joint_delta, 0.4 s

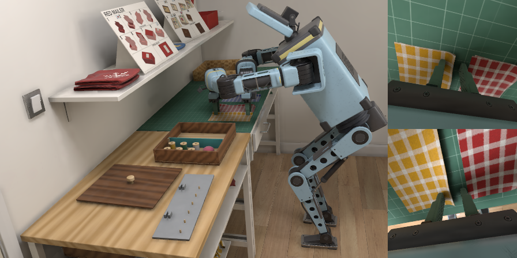R joints 115 9 -93 110 81 -88 102, 376 33 14, 0 1 -100, 0 -100 -1, 34. L joints 115 14 -89 81 -97 87 -114, 556 34 14, 0 -1 -100, -1 -100 1, 30. Torso joints 310. Base. Camera -51 2012 749, 33 -87 -37, -94 -31 -11

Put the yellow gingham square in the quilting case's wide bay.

R499492501494500499501492 L500507500505500500498491 B500500500
